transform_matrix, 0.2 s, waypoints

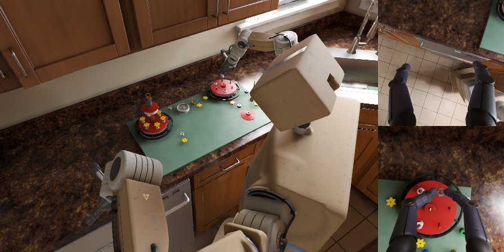R 495 -636 100, 41 -22 -88, -46 -89 0, 13, tips 0 -16 147, 0 14 146. L 407 349 295, 46 -8 -88, -17 -98 0, 126, tips 0 75 146, 0 -74 147. Base. Camera 31 528 917, 37 -60 -70, -87 -49 -4
right matrix: 0.787 -0.457 0.415 0.495 -0.401 -0.890 -0.218 -0.636 0.469 0.005 -0.883 0.100; gripper: 0.013; thumb: 0.000 -0.016 0.147; index: 0.000 0.014 0.146
left matrix: 0.868 -0.174 0.465 0.407 -0.154 -0.985 -0.080 0.349 0.472 -0.002 -0.882 0.295; gripper: 0.126; thumb: 0.000 0.075 0.146; index: 0.000 -0.074 0.147
base: 0.000 0.000 0.000

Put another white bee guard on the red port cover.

right matrix: 0.787 -0.457 0.415 0.495 -0.401 -0.890 -0.219 -0.635 0.469 0.006 -0.883 0.091; gripper: 0.000; thumb: 0.000 -0.011 0.145; index: 0.000 0.007 0.144
left matrix: 0.868 -0.174 0.465 0.407 -0.153 -0.985 -0.082 0.349 0.472 0.000 -0.882 0.295
